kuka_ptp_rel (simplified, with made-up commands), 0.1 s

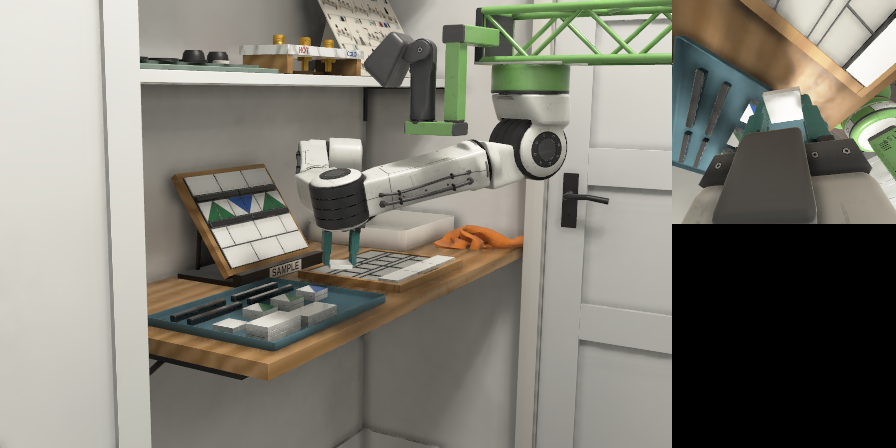R joints -59 76 84 112 -76 -99 -9, 741 20 77, 5 1 -100, -67 -74 -4, 48. Torso joints 396. Base. Camera -282 1457 438, 58 -80 -16, -81 -58 1

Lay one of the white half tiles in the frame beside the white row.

PTP_REL {A1 3.58, A2 1.77, A3 0.86, A4 -0.13, A5 -0.85, A6 1.16, A7 -6.66}
GRIP(37.6)
SET_torso({t1 -2.1})
